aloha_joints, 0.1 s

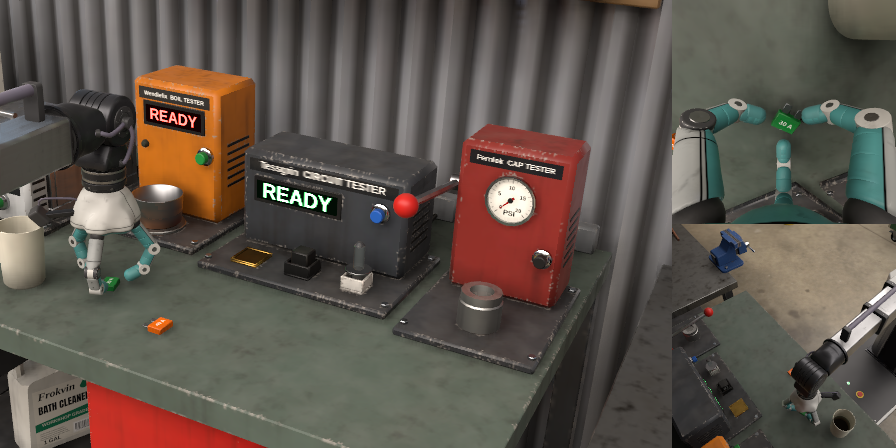R joints -5 99 145 0 -90 -16, 729 65 909, -1 1 -100, 93 37 0, 44, tips 0 -30 132, 26 15 132, -26 14 133. Torso joints 675. Camera -160 -728 1504, 83 40 -39, 45 -89 5
[-0.093, 0.099, 0.145, 0.008, -1.577, -0.286, 0.31, 0.000, -0.030, 0.132, 0.026, 0.015, 0.132, -0.026, 0.014, 0.133, 0.675]

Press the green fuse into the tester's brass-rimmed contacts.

[-0.092, 0.099, 0.145, 0.009, -1.577, -0.287, 0.30, 0.000, -0.030, 0.132, 0.026, 0.015, 0.132, -0.026, 0.015, 0.133, 0.668]
